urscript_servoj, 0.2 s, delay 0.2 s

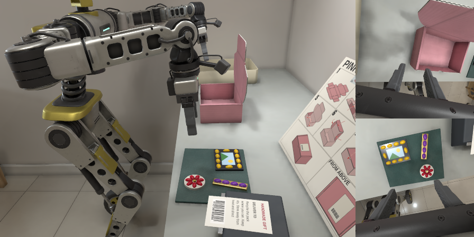R joints 90 77 -84 101 89 -91 26, 427 -405 941, 9 0 -100, -2 -100 0, 80. L joints 90 53 -84 104 94 -75 51, 481 172 958, 19 -31 -93, -4 -95 31, 40. Torso joints 366. Base. Camera 443 -977 1230, -8 89 -44, 100 6 -6
servoj([1.5680, 1.3352, -1.4702, 1.7653, 1.5525, -1.5855, 0.4480]) # right
rq_move(69) # right
servoj([1.5687, 0.9225, -1.4575, 1.8192, 1.6400, -1.3070, 0.8816]) # left
rq_move(161) # left
set_torso([0.366])
set_base([0.000, 0.000, 0.0000])

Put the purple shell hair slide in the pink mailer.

servoj([1.5673, 1.3321, -1.4707, 1.7609, 1.5529, -1.5859, 0.4470]) # right
servoj([1.5674, 0.9193, -1.4583, 1.8138, 1.6409, -1.3080, 0.8789]) # left
set_base([0.020, 0.000, 0.0000])
